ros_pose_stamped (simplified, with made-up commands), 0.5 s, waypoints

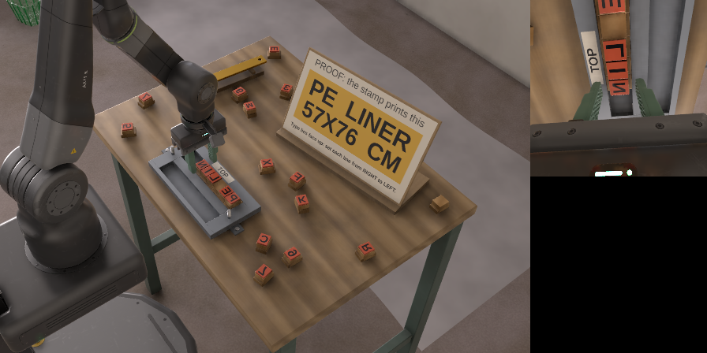R 394 7 41, 0 0 -100, -100 0 0, 44. Base. Camera -72 -870 1114, 39 53 -75, 81 -59 0
pose: {position: {x: 0.3940, y: 0.0074, z: 0.0410}, orientation: {x: -0.708, y: 0.706, z: 0.000, w: 0.003}}
gripper: {position: 0.0439}
base: {forward: 0.0000, left: 0.0000, turn_left: 0.000}

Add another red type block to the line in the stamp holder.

pose: {position: {x: 0.4589, y: 0.0482, z: 0.0642}, orientation: {x: -0.843, y: 0.537, z: 0.001, w: 0.002}}
base: {forward: 0.0000, left: 0.0001, turn_left: 0.000}
